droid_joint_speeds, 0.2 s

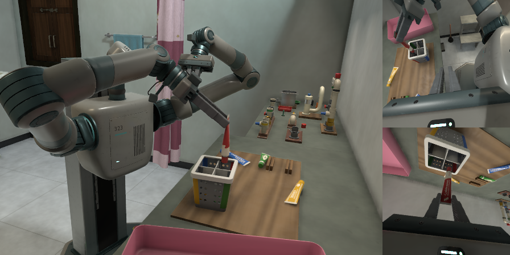R joints 124 34 -80 123 -96 71 -114, 548 -1 255, 65 44 -62, -56 83 1, 34. L joints 122 52 -51 131 -45 83 28, 302 126 271, 19 -57 -80, -95 -32 0, 14. Torso joints 426. Base. Camera 980 -692 486, -59 75 -30, 77 63 4

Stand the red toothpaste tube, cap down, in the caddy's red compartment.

[-0.14, 0.03, -0.18, 0.27, -0.33, -0.11, 0.26, 0.76, 0.00, 0.00, 0.00, 0.00, 0.00, 0.00, 0.00, 0.89, -0.001, 0.000, 0.000, 0.00]
